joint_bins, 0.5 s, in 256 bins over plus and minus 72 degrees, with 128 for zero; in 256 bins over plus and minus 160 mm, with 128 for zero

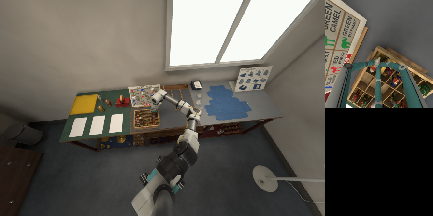R joints 35 60 -34 84 -115 81 47, 560 -419 62, 17 3 -98, -79 60 -12, 10, tips 0 -22 202, 6 1 199, -6 2 201. Torso joints 391. Base. Head -44 58. Camera 42 -59 1141, 38 -36 -85, -69 -72 0

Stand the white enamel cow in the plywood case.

128 128 128 128 128 128 128 15 128 124 129 130 133 129 128 132 128 128 128 128 128 128 128
